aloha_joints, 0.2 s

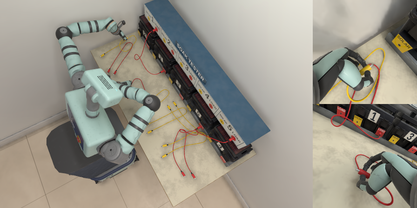R joints 126 8 -85 111 -156 111 -65, 363 185 38, 6 34 -94, 98 -18 0, 2, tips 15 28 90, 18 47 91, 5 38 52. L joints 118 114 -112 99 -98 64 -92, 527 510 55, 38 -57 -73, -11 -81 58, 2, tips 15 -28 90, 17 -48 92, 6 -38 52. Torso joints 109. Base. Camera 207 -456 1265, 20 32 -93, 87 -49 2
[2.057, 1.987, -1.949, 1.731, -1.716, 1.123, -1.614, 0.03, 0.015, -0.028, 0.090, 0.017, -0.048, 0.092, 0.006, -0.038, 0.052, 2.200, 0.131, -1.488, 1.934, -2.722, 1.937, -1.137, 0.02, 0.015, 0.028, 0.090, 0.018, 0.047, 0.091, 0.005, 0.038, 0.052, 0.109, 0.000, 0.000, 0.000]

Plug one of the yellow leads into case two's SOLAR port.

[2.045, 1.950, -1.955, 1.696, -1.697, 1.094, -1.615, 0.00, 0.018, -0.039, 0.085, 0.018, -0.037, 0.084, 0.006, -0.038, 0.052, 2.193, 0.107, -1.502, 1.901, -2.732, 1.918, -1.139, 0.01, 0.017, 0.038, 0.085, 0.018, 0.038, 0.085, 0.005, 0.038, 0.052, 0.109, 0.000, 0.000, 0.000]
